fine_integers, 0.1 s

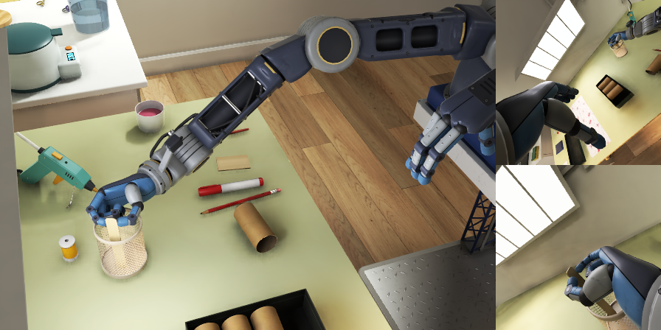R 1003 -11 135, 34 94 -10, 94 -34 0, 7, tips 15 25 91, 15 51 92, 5 38 54, -8 35 49. L 610 248 390, 0 0 -100, -100 0 0, 81, tips 13 10 103, 18 -89 104, 3 -89 105, -11 -90 102. Camera 1015 660 828, -26 -71 -66, -95 33 2
100259,-1066,13458,-15461,-10810,-13968,702,1480,2468,9069,1493,5081,9185,535,3778,5433,-840,3478,4887,61015,24802,39029,22200,-22207,-23,8060,1259,1027,10332,1776,-8898,10428,337,-8947,10526,-1057,-9013,10208

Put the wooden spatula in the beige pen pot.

100243,-1139,13414,-15470,-10803,-13960,0,1580,2768,8969,1547,4595,8964,537,3780,5425,-840,3578,4787,61031,24802,39023,22204,-22212,-13,8060,1259,1027,10332,1776,-8898,10428,337,-8947,10526,-1057,-9014,10208
